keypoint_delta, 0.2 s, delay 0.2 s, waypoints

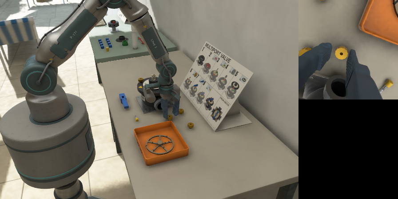R 48 718 1005, 0 100 0, -94 0 -35, 35. Base. Camera 749, -3 53 85, 100 5 0

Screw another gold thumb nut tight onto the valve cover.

R502514502500500500500500500 B500500500
